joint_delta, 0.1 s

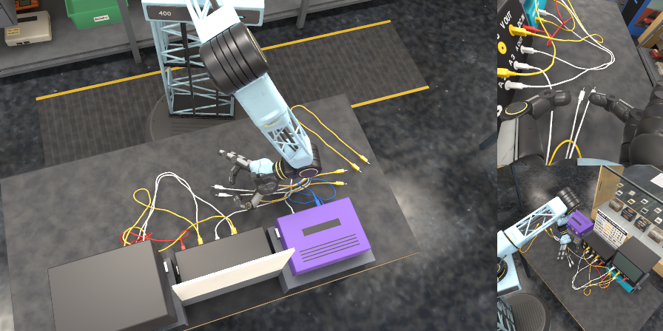R joints -15 73 26 98 104 -78 75, 610 158 92, 12 -77 -63, -95 -27 15, 28, tips 0 -27 157, 30 125 157, 0 25 160, -30 125 157. Torso joints 765. Base. Camera 1095 138 1374, -41 5 -91, 0 100 6

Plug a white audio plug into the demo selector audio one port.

R506553503422572484523501t500499500i500501499m500500500r500500500
